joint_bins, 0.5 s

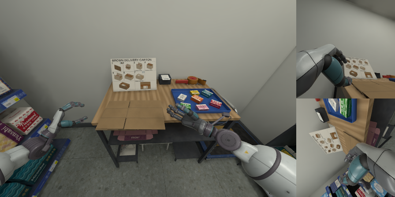R joints 22 59 -13 131 -81 11 -68, 599 -166 177, 36 77 53, 62 23 -75, 59, tips 22 18 153, 29 97 155, 6 98 154. L joints 29 75 -30 105 59 38 39, 684 383 88, 64 -72 -28, -56 -19 -81, 59, tips 22 -18 153, 30 -97 154, 6 -98 154. Torso joints 429. Base. Camera 225 -5 535, 79 -4 -61, -6 -100 0

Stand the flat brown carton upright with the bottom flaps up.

125 132 121 128 225 143 178 127 128 128 128 128 128 128 128 128 128 128 128 128 128 128 128 128 126 128 128 128 128 128 128 128 128 128 129 128 128 128
